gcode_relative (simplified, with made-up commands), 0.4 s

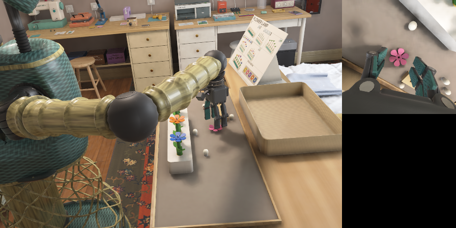R 732 -78 57, 0 0 -100, -35 94 0, 68. Base. Camera 615 -1110 673, -4 87 -49, 100 0 -9

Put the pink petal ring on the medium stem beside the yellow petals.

G91 G1 X0.2 Y-0.3 Z-11.1
